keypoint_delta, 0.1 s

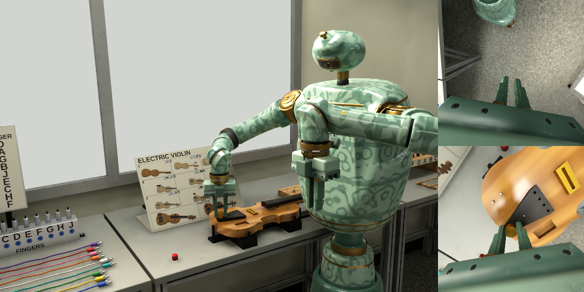R -13 585 1416, 0 100 1, 100 0 -1, 23. L 213 370 936, 0 100 0, 53 0 -85, 13. Base. Camera 684, -1 23 97, 100 3 0

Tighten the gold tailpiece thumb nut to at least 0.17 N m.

R500499499525501505478501495 L500500500 B500500500
